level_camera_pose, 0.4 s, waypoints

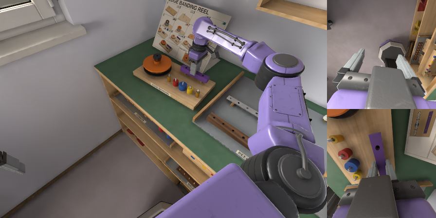R 160 504 638, 0 100 0, 64 0 77, 26. L -432 431 105, 0 100 0, 85 0 52, 94. Base. Head -31 52. Camera 1381, 0 79 61, 100 0 0
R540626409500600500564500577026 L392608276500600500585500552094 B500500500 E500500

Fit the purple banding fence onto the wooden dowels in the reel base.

R540630409500600500564500577000 E499500
